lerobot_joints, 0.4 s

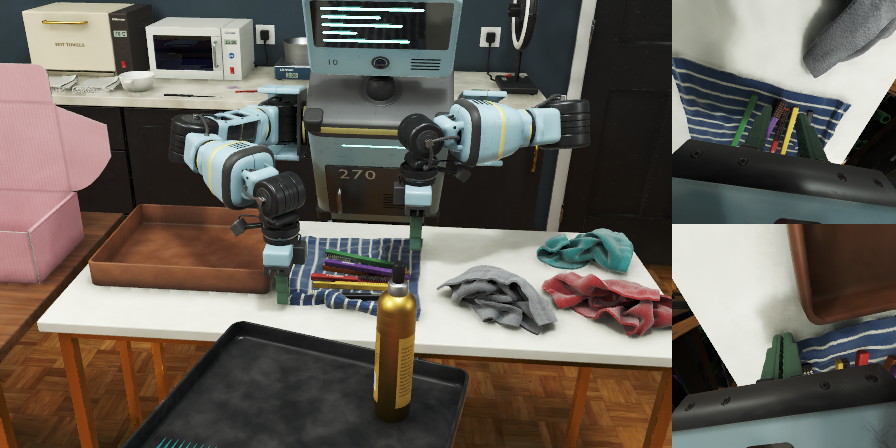R joints 135 27 -101 79 99 -85 -40, 615 -158 818, 1 1 -100, -100 0 -1, 2. L joints 146 25 -97 97 108 -90 -19, 513 87 902, 1 1 -100, 100 0 1, 33. Torso joints 263. Base. Camera 1674 38 1477, -90 -8 -43, -9 100 1
{"right_j1.pos": 135.4, "right_j2.pos": 27.0, "right_j3.pos": -100.8, "right_j4.pos": 78.6, "right_j5.pos": 99.5, "right_j6.pos": -84.8, "right_j7.pos": -39.5, "right_grip.pos": 2, "left_j1.pos": 145.9, "left_j2.pos": 25.0, "left_j3.pos": -97.0, "left_j4.pos": 97.2, "left_j5.pos": 107.7, "left_j6.pos": -89.9, "left_j7.pos": -19.2, "left_grip.pos": 30, "t1.pos": 263.0, "forward.pos": 0.0, "left.pos": 0.0, "turn_left.pos": 0.0}

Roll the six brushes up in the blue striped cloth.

{"right_j1.pos": 136.1, "right_j2.pos": 26.7, "right_j3.pos": -100.3, "right_j4.pos": 77.6, "right_j5.pos": 100.0, "right_j6.pos": -86.0, "right_j7.pos": -40.1, "right_grip.pos": 4, "left_j1.pos": 145.9, "left_j2.pos": 25.0, "left_j3.pos": -97.0, "left_j4.pos": 97.2, "left_j5.pos": 107.7, "left_j6.pos": -89.9, "left_j7.pos": -19.2, "left_grip.pos": 30, "t1.pos": 263.0, "forward.pos": 0.0, "left.pos": 0.0, "turn_left.pos": 0.0}
